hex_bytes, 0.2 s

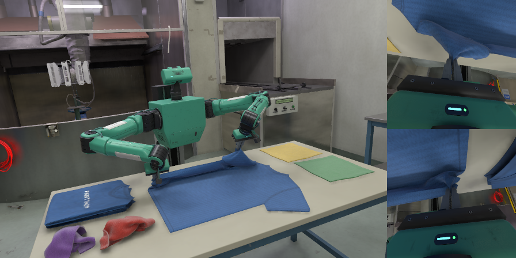R -229 516 1192, -24 74 63, -93 0 -36, 3. L 216 445 1353, -20 84 50, -93 0 -36, 4. Base. Camera 1383, -2 23 97, 100 7 0

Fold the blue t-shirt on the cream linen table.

87D8067D080372D7FBFFF9527FE7FB7FC738801FFF800800800
